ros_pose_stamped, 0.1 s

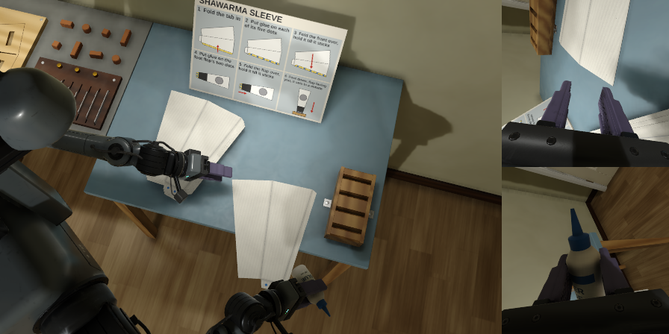R 410 -405 916, 78 -32 -54, -60 -14 -78, 39. L 444 -13 863, 63 -51 -59, -40 43 -81, 40. Base. Camera 217 -397 2091, 23 27 -94, 75 -66 0
right_pose: {position: {x: 0.4095, y: -0.4045, z: 0.9164}, orientation: {x: -0.614, y: 0.627, z: -0.442, w: 0.187}}
right_gripper: {position: 0.0391}
left_pose: {position: {x: 0.4438, y: -0.0131, z: 0.8628}, orientation: {x: -0.350, y: 0.819, z: -0.402, w: 0.212}}
left_gripper: {position: 0.0400}
base: {forward: 0.0000, left: 0.0000, turn_left: 0.000}

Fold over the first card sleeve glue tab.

right_pose: {position: {x: 0.4093, y: -0.4069, z: 0.9173}, orientation: {x: -0.614, y: 0.627, z: -0.443, w: 0.187}}
right_gripper: {position: 0.0010}
left_pose: {position: {x: 0.4434, y: -0.0160, z: 0.8626}, orientation: {x: -0.350, y: 0.819, z: -0.403, w: 0.212}}
base: {forward: -0.0034, left: -0.0184, turn_left: 0.026}
